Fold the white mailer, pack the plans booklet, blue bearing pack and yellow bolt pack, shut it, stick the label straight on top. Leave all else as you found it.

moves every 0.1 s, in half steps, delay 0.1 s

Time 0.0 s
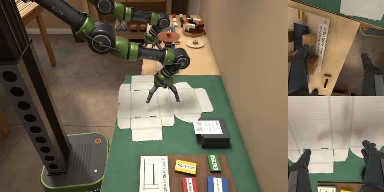C540 R513684463500600500600500509126t500425646i512574647m488574647e450597457 L504684573500600500400500491126t500575645i512426647m488426647e440598567

R496498500 L496498500
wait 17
R498496499501504498500t500501500i500499500m500499500 L502494496502496496500t500499500i500501500m500501500
R505498498500526491500t500509500i500491500m500491500 L531486482507478481500t500491500i500509500m500509500
R515498496498554486500t500512500i500488500m500488500 L563478464513458464500t500488500i500512500m500512500
R519498494499574484500t500511500i500489500m500489500 L577470453516440454500t500489500i500511500m500511500
R516494495501584485500t500510499i500490499m500490499 L571468448512428453500t500489500i500511500m500511500
R510488494504588488500t500511500i500489500m500489500 L549472455506420456500t500489500i500511500m500511500
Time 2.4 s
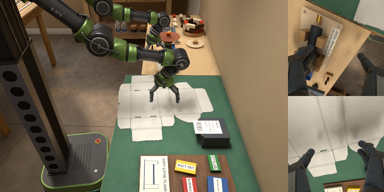C540 R516684463506600498598493481107t500437646i512561647m488561647e446601455 L514681568517598509407519470108t500563646i512438647m488438647e435602564

R504484497506590492500t500511500i500489500m500489500 L526478462499416462500t500489500i500511500m500511500
R496478500510590498500t500512500i500488500m500488500 L503482468494412468500t500498500i500501500m500501500
R488476505513590504500t500511498i500489497m500489497 L488484470487412473500t500487500i500510500m500510500
R481470511518588509500t500511493i500489492m500489492 L475480465479412479500t500499500i500501500m500501500
R478464513520588514500t500512487i500488486m500488486 L464476460473412482500t500487500i500511500m500511500
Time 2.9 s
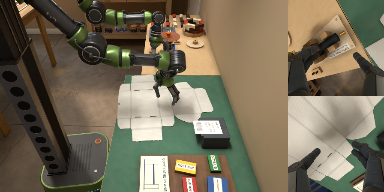C540 R516680463507600499564495423069t500456644i512542644m488542644e438607451 L518676560530593523451536421079t500548646i512452647m488452647e423611562

R472458520524584519500t500512486i500488487m500488487 L456472454467414486500t500500499i500500499m500500499
R469454522527578522500t500511490i500489491m500489491 L448468447461416489500t500501500
R475464519522556518500t500511495i500489496m500489496 L443462440455418496500i500497500m500497500
R483478512t500501500i500500499m500500499 L442460437453424499500t500503500
Rt500510495i500493497m500493497 L454468453463446502500
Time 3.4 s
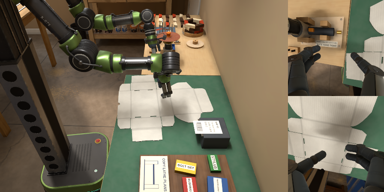C540 R512673466498599512523512403038t500472630i512526631m488526631e430612448 L509671551525595517502517401079t500548646i512452646m488452646e407619561

Rt500503498i500498499m500498499 L473482473478470500500
Rt500510495i500492497m500492497
Rt500500502i500499501m500499501
Rt500503500i500498500m500498500 L498498499
Rt500497503i500501502m500501502
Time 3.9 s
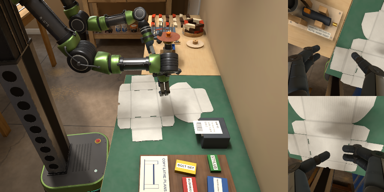C540 R512673467497599514520514403027t500478628i512522630m488522630e430612448 L505668546523597509520504402081t500549646i512452647m488452647e402620561

Ri500501501m500501501
hold
R496496500 L496498500
hold
hold
L497498501
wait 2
L497498501 B498496497
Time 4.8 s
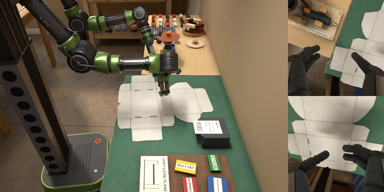C540 R511672466498599514520514403030t500476630i512523630m488523630e430612448 L505668546523597509520504402081t500549646i512452647m488452647e402620561

B493485487
R496498498 B487471474
B481459464
B478454459
B479456461
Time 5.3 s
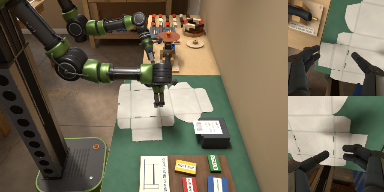C540 R500672435499599514510514401030t500476630i512523630m488523630e417613425 L502668515523597506510504401081t500549646i512452647m488452647e401620540

B484465469
B490479482
hold
hold
hold
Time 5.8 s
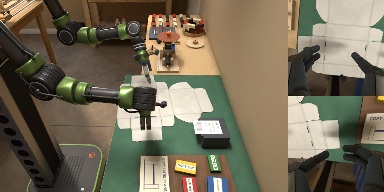C540 R492672417500599514504514401030t500476630i512523630m488523630e409612411 L498667496524597505504504400081t500549646i512452647m488452647e399620527

hold
hold
hold
hold
hold
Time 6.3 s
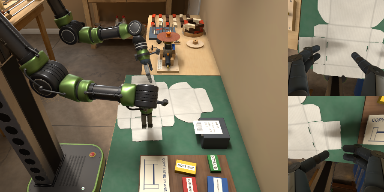C540 R491672416500599514504514401030t500476630i512523630m488523630e408613411 L498667495524597505504504400081t500549646i512452647m488452647e399620527

hold
hold
hold
hold
hold
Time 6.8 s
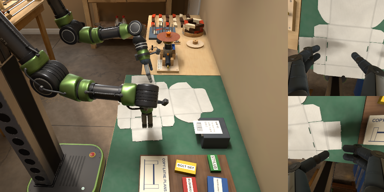C540 R492672417500599514504514401030t500476630i512523630m488523630e409612411 L498668496524597505504504400081t500549646i512452647m488452647e399620527

L496498498
R497506501e504506500 L497506501e504506500
R499522502e504520500 L499522502e504522500
R499542502e505536498 L499542502e504538500
R499558502e505548498 L499558502e503550499
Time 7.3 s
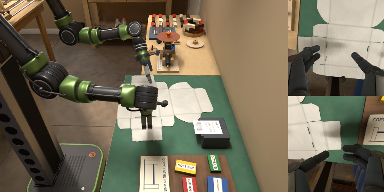C540 R492675416500599514504514401030t500476630i512523630m488523630e409615411 L498671496524597505504504400081t500549646i512452647m488452647e399623527

R497564501e504552500 L497564501e503554499
R497560501e504554500 L497562501e503554499
R497556501e504554500 L497558501e503554499
R497554501e504554500 L497554501e504554500
R497546501e503554499 L497546501e504554500
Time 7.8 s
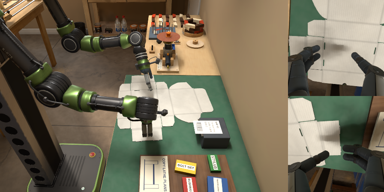C540 R492688416500599514504514401030t500476630i512523630m488523630e409626411 L498683496524597505504504400081t500549646i512452647m488452647e399634527

R497530501e503546499 L497530501e505546498
hold
hold
hold
hold
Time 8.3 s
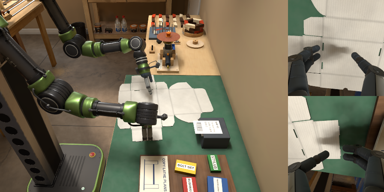C540 R492692416500599514504514401030t500476630i512523630m488523630e408632411 L498687496524597505504504400081t500549646i512452647m488452647e399640527

R498532504 L503530499
R500562504500502500500 L505558498
R499572506 L505576498
R500560504 L505574498500502500500
R498542504 L501562498
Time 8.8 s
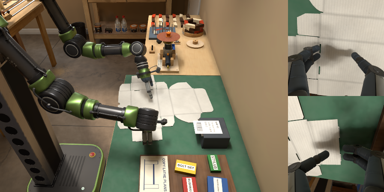C540 R492701417499599514503514401030t500476630i512523630m488523630e410631411 L499697495523597505503504400081t500549646i512452647m488452647e400640527

R497528505 L498548499
R496514513 L497530501
R499508520 Lm500501500
R500506522
R502504519502500501500
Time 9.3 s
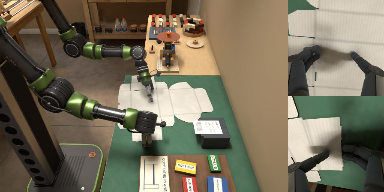C540 R491704420500599514503514401030t500476630i512523630m488524630e411631412 L499700495525597503503503400080t500547645i512452647m488450646e401639526

R500500513511500501500 L496528504t500502501m500502501
R500496509521500502500 Lt500503501
R500492504532500503500 Lm500503502
R501488503541500503500i500497500m500497500 Lt500504501
R499482502546500503500i500496500m500496500 Lm500504502
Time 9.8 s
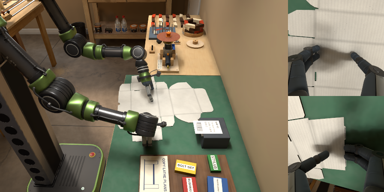C540 R491703420499595530503530405033t500476630i512526631m488526631e413629409 L499700495524597503503503400080t500548645i512452647m488451646e401639527

R501476503547500501500
R500470504538500501500i500494499m500494499
R499468511527500500500 Lt500505501
R500464518513500500500i500493498m500492498 Lm500505502
R501464525504500502500i500492498 Lt500506501
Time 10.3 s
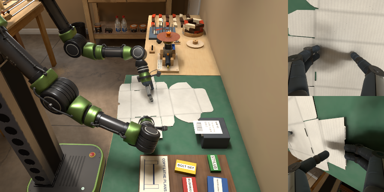C540 R491697421499587548502548413033t500476630i512526632m488526631e417626404 L499700494524597503503503400079t500547646i512452647m488450647e401639527

R499464533493500501500i500492498m500491498
R500466540484498501500i500492498m500492498 Lm500505501
R499468551478498500500i500493498m500492498 Lt500507500m500505501
R499470560473500500500i500494499 Lm500506501
R498480566471500499500m500496500
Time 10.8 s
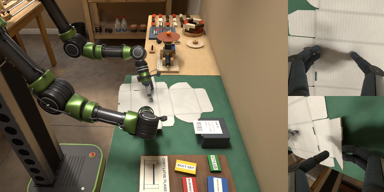C540 R491690426499592538503538408026t500476630i512519628m488519628e411631410 L499700495524597504503503400080t500549646i512452647m488452647e401639527

R498490571470500498500i500499502m500499502
R499502569471500499500i500502503m500501503
R498512566471500499500i500504504m500503504
R499520555479500501500i500506504m500505504
R499522542487500500500t500505500i500499504m500499504 Lm500503501
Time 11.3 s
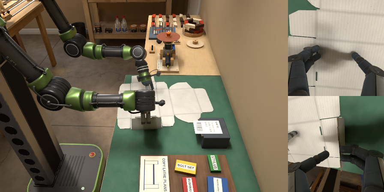C540 R491688439500598519503519402023t500476630i512516628m488516628e406634418 L499700495524597504503503400081t500550645i512452647m488453647e401639527

R501522516488500501500i500498503m500498503
R502520492484500501500t500505500
R503516472479500501500t500505500i500498503m500498503 Lt500504501m500502501
R504510466476500499500t500505500i500496501m500502501
R502506465476500499500t500505500i500501500 Lt500504501
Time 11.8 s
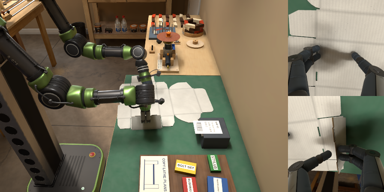C540 R491691438500600507503507400012t500483630i512512631m488513631e406634420 L499700495524597503503503400080t500549646i512452647m488452646e401639527

R502506465476500499500t500505500i500501500m500502500 Lt500504500m500502501
R502506465t500505500
R504508466496500500500t500505500
R503508468515500501500t500505500
R503510468535500502500t500505500 Lm500502502
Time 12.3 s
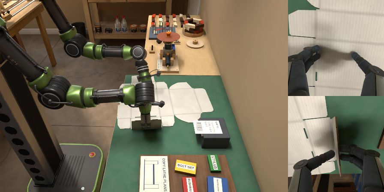C540 R491693431500600500503500400007t500490630i512514631m488515631e406634419 L499700495524597504503503400080t500549645i512452647m488452646e401639527

R503510468551500501500t500501499i500498499m500499499
R502510470555500501500t500504497i500495498m500495498
R502506479542500501500t500507495i500492497m500492497
Rt500509494i500491496m500491497
R502502496511500501500t500507495
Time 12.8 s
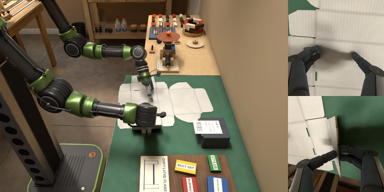C540 R491694426499595530503530405000t500495628i512510630m488510629e409632412 L499700495524597504503503400080t500549645i512452647m488452647e401639526

Rt500507495
R502500501i500493497
hold
Rt500512492i500489494m500490495 L495516502m500502501
Rt500515488i500486492m500488493 L495490502
R496500498500502500500m500487493 L492476498t500505501
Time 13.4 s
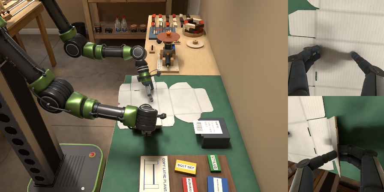C540 R491694426499595531503531405000t500495627i512510630m488510629e410631411 L499699495524597504503504400080t500549645i512452647m488452647e401639526

R486500497500504500500i500486492 L487476494500504500500
R462498492500510500500 L483480489500508500500t500497500i500502500m500501500
R435498483498516499500 L478490487501512498500t500487499i500507500m500505499
R425498480500518500500 L478496487501512498500t500478498i500514499m500512498
R436498481500516500500 L480500486500512500500t500475497i500518499m500517498
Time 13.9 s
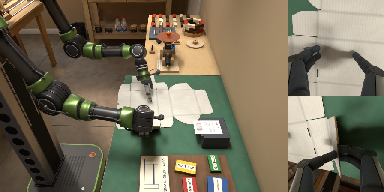C540 R486694424501595531497531405000t500496627i512509630m488510629e399637412 L497697493524597504498504400074t500546646i512455647m488456647e399640526

R459500488t500508495i500492496m500493496 L484506487500510500500t500507500i500495500m500494500
R479500494t500499500i500499500m500499500 L487512489500508500500
R492500498500502500500t500498500i500501500m500501500 L490520493500506500500
R496498500t500498500i500503500m500503500 L493528496t500507500
R495490497t500497499i500504499m500504499 L494526499
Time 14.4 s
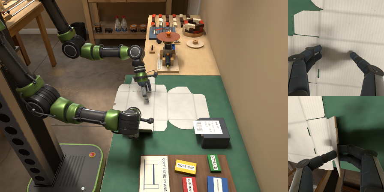C540 R479694422502595531492531405000t500493628i512511630m488511630e393639413 L495699491524597502492504400077t500548646i512454647m488454647e398640526

R494480495t500490500i500508500m500508500 L496518500
R490470493t500480501i500516500m500516501 Li500499500
R488462492500502500500t500477502i500519502m500519504 Lt500502500
R471464508503512499500i500514501m500513501
R446474540505526498500m500507500 Lt500503500
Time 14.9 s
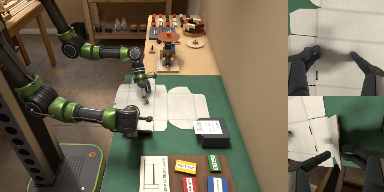C540 R478689421503595531491531405037t500473629i512527631m488528632e391640413 L495700490525597501492503400078t500547645i512453647m488452646e398640526

R419490573509542496500i500503499
R399498599512554495500 Lt500504501
R390504613514560494500
R386506617514564494500 Lt500504501
R391510615514562494500 Lt500505501m500499500
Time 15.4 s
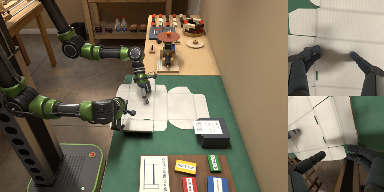C540 R461688437516593534463537415047t500468629i512532630m488532631e357644423 L495700491525597500491502400078t500548645i512452647m488453647e398640526

R401518609513556493500
R420534597512546495500
R443554583509534496500
R470574570506522496500
R490590560 Lt500505501m500498500
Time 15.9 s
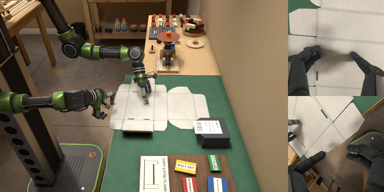C540 R444695459531590532438544435047t500467629i512532630m488532631e332639417 L495700491525597500491502400078t500548646i512452647m488453647e398640526

R502584546501506498500
R504556529 Lt500506500
hold
Lt500507500
Lm500498500
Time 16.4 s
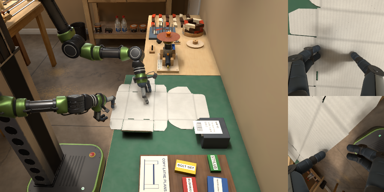C540 R444706465532589532437545437047t500467629i512532630m488532631e336639414 L495700491525597499491502400079t500548646i512452647m488453647e398640526

Lt500507500
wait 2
R503500499
R505500498 Lm500497499
hold
Lt500508499
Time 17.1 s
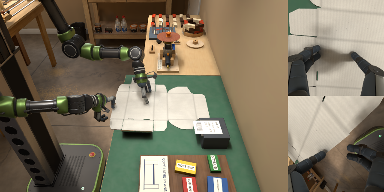C540 R445706465532589532437545437047t500467629i512532630m488532631e336640414 L495700491525597499491502400079t500548646i512452647m488452646e398640526

hold
hold
R518500496 L496520500m500498500
R534498490502500501500 L496524500
R542488487 L496526500
R541476489 Lm500499501
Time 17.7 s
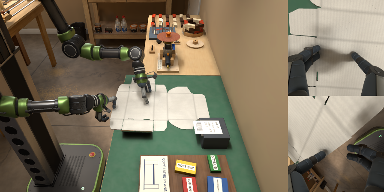C540 R448706465532589532437545437047t500467629i512532630m488532631e339641416 L495700491525597499491502400080t500549645i512452647m488451646e398640526

R538460492499500502500 Lt500507501
R537448494
R540444496496500504500
R547444495493500505500i500497499 Lt500508501
R558448495492500507500i500494499
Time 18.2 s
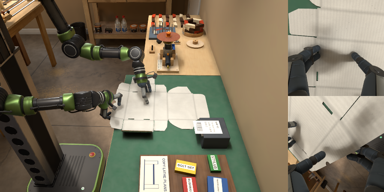C540 R455697463530590531436543436050t500467629i512538632m488532631e344642418 L495700491525597499492501400080t500549645i512452647m488452647e399640526

R565456495492500507500i500492498 L494526499
R572468495492498507500i500490498
R575482493491498509500i500489498
R575500493489498508500i500489498 Lt500506500
R574514495489498508500i500490498
